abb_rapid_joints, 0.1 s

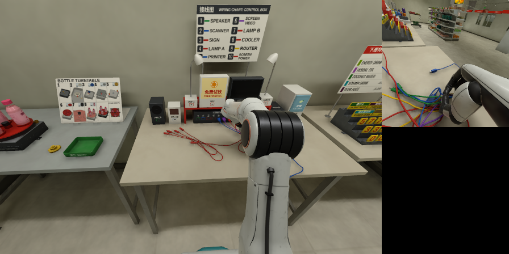R joints 8 28 90 -71 91 126, 630 -259 36, 28 -29 -91, -71 -70 0, 0, tips 24 58 155, 27 73 157, 10 64 89, -15 61 79, -31 59 72. Torso joints 341. Base. Head -3 37. Camera 29 151 622, 80 -4 -60, -5 -100 0
MoveAbsJ [7.6,28.2,89.7,-70.9,90.8,125.7], vmax, fine, tool0;
g_MoveTo 0.0;
Set_thumb [24.2,57.5,154.6];
Set_index [26.7,73.1,156.6];
Set_middle [9.5,64.4,88.7];
Set_ring [-14.6,61.1,79.3];
Set_little [-31.2,59.4,72.3];
Set_torso [340.8];
Set_base [0.0,0.0,0.0];
Set_head [-2.9,36.9];

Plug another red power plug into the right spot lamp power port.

MoveAbsJ [8.0,26.6,91.8,-70.4,88.5,124.4], vmax, fine, tool0;
Set_thumb [26.6,69.6,148.0];
Set_index [29.0,61.4,150.4];
Set_middle [9.4,63.8,88.9];
Set_ring [-14.6,61.2,79.1];
Set_little [-30.2,58.9,72.8];
Set_base [0.2,0.0,0.0];
